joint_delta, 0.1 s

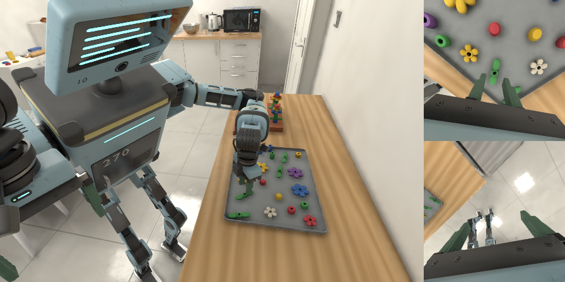R joints 11 139 39 107 137 -86 41, 420 -269 1145, 0 0 -100, 0 -100 0, 110. L joints 97 50 -75 118 -103 95 -51, 444 222 840, 0 0 -100, 90 -44 0, 36. Torso joints 378. Base. Camera 712 -247 1429, -54 61 -58, 77 64 -5

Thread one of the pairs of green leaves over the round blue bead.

R500500500500500500500500 L484499493494482486505500
